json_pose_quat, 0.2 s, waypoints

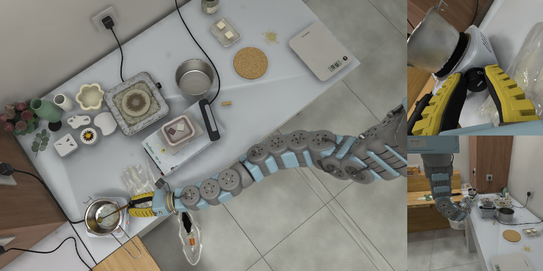R 751 -306 41, 84 -48 -23, -53 -66 -54, 26. Base. Camera 550 -170 1128, -14 -17 -98, -80 60 1
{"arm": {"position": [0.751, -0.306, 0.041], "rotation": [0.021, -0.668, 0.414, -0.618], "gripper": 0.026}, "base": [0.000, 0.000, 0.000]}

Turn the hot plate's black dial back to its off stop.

{"arm": {"position": [0.752, -0.306, 0.041], "rotation": [-0.039, -0.698, 0.372, -0.611], "gripper": 0.007}}
